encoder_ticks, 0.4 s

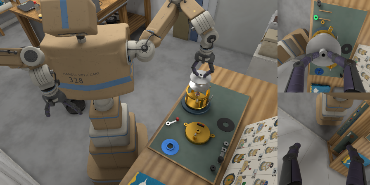R joints 134 13 -95 121 -70 38 114, 265 -101 286, 0 0 -100, 0 100 0, 126, tips 0 -74 146, 0 74 147. L joints 51 146 -55 127 -76 31 -29, 46 567 255, 0 0 -100, 41 91 0, 20, tips 0 17 145, 0 -19 146. Torso joints 486. Base. Camera 824 284 999, -68 -5 -74, 2 100 -8
3575,2193,966,3428,1254,2476,3341,126,0,-74,146,0,74,147,2632,3711,1422,3494,1184,2396,1715,20,0,17,145,0,-19,146,486,0,0,2048

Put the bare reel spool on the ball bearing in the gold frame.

3575,2193,966,3428,1254,2476,3341,126,0,-74,146,0,74,147,2666,3678,1349,3515,1210,2325,1734,5,0,-16,127,0,28,113,486,0,0,2048
